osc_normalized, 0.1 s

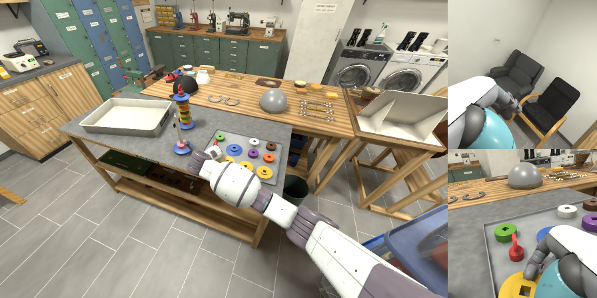R 787 64 13, 50 32 -81, 55 -84 0, 17, tips 26 31 133, 26 83 135, 9 55 83. L 497 492 620, 70 49 -52, 57 -82 0, 119, tips 21 13 152, 30 -130 154, 6 -130 154. Base. Head -2 45. Camera 158 -3 688, 71 -3 -70, -4 -100 0

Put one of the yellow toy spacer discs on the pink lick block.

[-0.001, 0.004, 0.024, 0.000, 0.000, 0.000, 0.96, 0.000, 0.000, 0.000, 0.000, 0.000, 0.000, 0.000, 0.000, -0.007, 0.000, 0.000, 0.000, 0.000, 0.000, 0.000, -1.00, 0.000, 0.000, 0.000, 0.000, 0.000, 0.000, 0.000, 0.000, 0.000, 0.000, 0.000, 0.000, 0.000, 0.000]
